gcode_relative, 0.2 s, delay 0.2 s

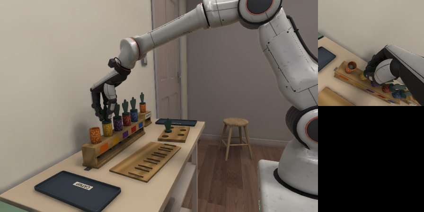R 754 64 929, 0 3 -100, 100 6 1, 3, tips 21 55 176, 34 79 178, 8 79 178, -15 61 79, -31 60 73. Base. Camera 227 621 1103, 44 -88 -19, -90 -44 -4

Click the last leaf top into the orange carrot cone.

G91 G1 X1.4 Y-21.0 Z21.7 A-0.1 B0.0 C-1.0 S28.5
M100 (thumb) 1.0 -0.4 0.2
M100 (middle) 1.0 -0.5 0.1
M100 (ring) 0.1 -1.7 5.1
M100 (little) 1.1 -0.3 3.8
